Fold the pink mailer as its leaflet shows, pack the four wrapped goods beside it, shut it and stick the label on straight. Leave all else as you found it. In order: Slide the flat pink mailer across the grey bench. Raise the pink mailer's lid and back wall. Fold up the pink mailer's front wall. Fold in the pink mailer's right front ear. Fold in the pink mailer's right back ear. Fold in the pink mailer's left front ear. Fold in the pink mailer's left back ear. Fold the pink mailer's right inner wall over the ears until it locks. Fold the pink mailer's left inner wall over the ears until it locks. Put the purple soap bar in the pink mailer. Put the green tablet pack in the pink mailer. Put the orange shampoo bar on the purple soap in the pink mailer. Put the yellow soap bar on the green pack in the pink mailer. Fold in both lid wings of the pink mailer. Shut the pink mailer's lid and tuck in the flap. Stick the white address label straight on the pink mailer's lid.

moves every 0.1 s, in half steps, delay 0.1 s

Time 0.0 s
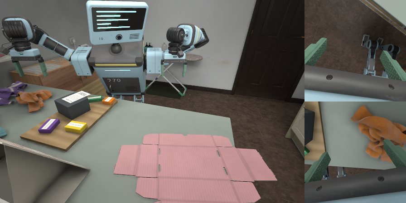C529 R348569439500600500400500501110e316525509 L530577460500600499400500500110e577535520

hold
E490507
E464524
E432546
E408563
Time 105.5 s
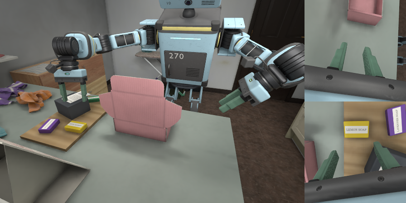C529 R417581394499598480400500505073e429537481 L559568361437575523534499594034e630549412

hold
hold
hold
L503500501
R500498500 L501500502
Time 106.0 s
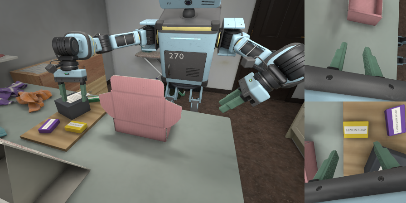C529 R417581394499598480400500505073e429537481 L558568361437575523534499594034e630549412

L501500502
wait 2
L500500500
hold
B502495501
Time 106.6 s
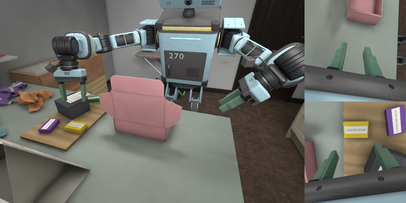C529 R417581394499598480400500505073e429537481 L559567361437575523534499594034e630549412

B505488501
B508480502
B510474503
B512470504
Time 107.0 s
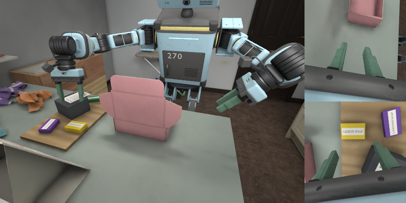C529 R413581393498598480400499505073e425537480 L555567361437574523533499594034e626549412

B512467504
R502500499 B513466504
B513467504
B512470504
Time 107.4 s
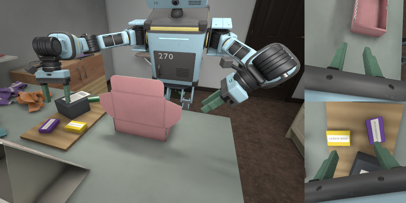C529 R400581391499598480400500503073e411537478 L542567360437575522532499595034e613549412

B510474504
B508479503
B505486502
B502493500
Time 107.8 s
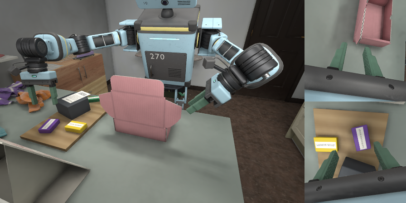C529 R388581388499598480400500502073e397537475 L530567359437575521531499595034e600549412

hold
hold
hold
hold
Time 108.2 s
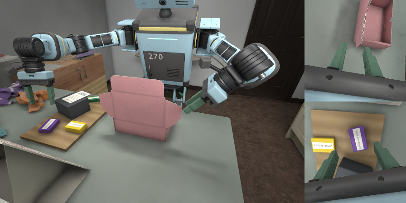C529 R387581388499598480400500502073e397537475 L529567359437575521531499595034e599549412

hold
hold
hold
R501542502
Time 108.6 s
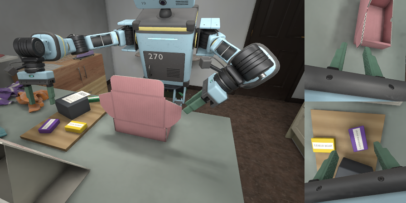C529 R387581388499598480400500502073e397537475 L529567359437575521531499595034e600549412

R499578502
R497564503
R498520501
hold
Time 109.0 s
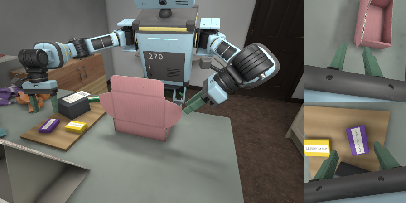C529 R386592389499598480400500502073e397542476 L529568359437575521531499595034e599549412

hold
R497534503
R494562508500498500500
R494568508
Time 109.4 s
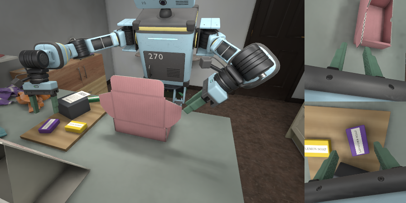C529 R386596389499598480400500502073e396545477 L529567359437575521531499595034e600549412

R499552502500498500500
R501546502
R501540502
R500524500
